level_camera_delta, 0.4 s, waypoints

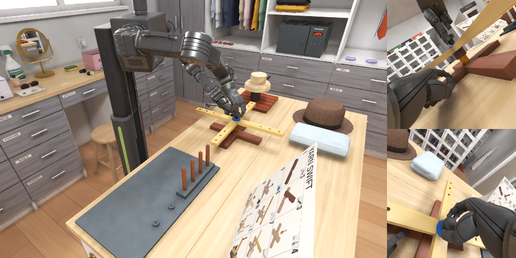R 195 511 938, 0 100 1, 62 1 -79, 28, tips 15 21 104, 21 61 105, 5 63 105, -8 36 47, -18 35 42. L 201 631 1042, 22 86 -46, -57 49 66, 0, tips 28 -66 79, 24 -92 102, 4 -33 54, -8 -32 49, -18 -32 46. Base. Camera 629, -1 54 84, 100 1 0

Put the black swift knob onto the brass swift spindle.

R501500497499601501485t498509498i499494499m499492499r500499500l500500500 L501505502502499501500t500500500i497514504m500500500r500500500l500500500
